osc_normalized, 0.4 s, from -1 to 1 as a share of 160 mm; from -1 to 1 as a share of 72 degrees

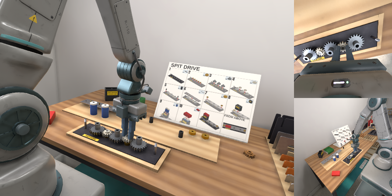R 393 -47 904, 0 0 -100, -20 -98 0, 17. Base. Camera -69 -311 1220, 87 38 -32, 43 -90 9

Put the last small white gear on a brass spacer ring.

[-0.001, 0.000, -0.047, 0.000, 0.000, 0.000, 0.84, 0.000, 0.000, 0.000]
